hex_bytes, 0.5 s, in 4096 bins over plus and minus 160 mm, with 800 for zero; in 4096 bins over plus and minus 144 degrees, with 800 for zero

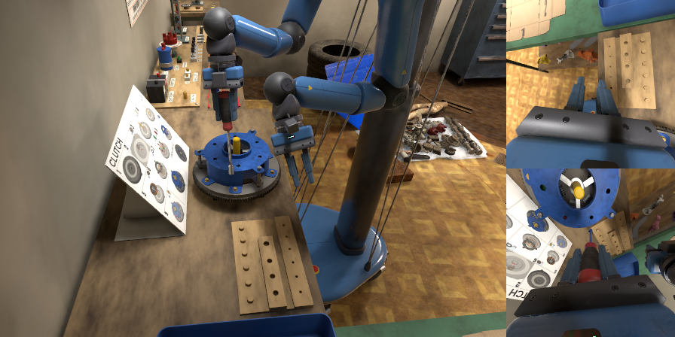R -63 451 785, 7 95 -31, 98 -13 -17, 30. L 129 527 617, 28 80 -53, -93 36 6, 24. Base. Camera 742, 1 63 78, 100 -1 0

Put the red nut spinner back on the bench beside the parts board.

9D278069682D70E5C3FFF692A1C5497D29D5895BE3800800800
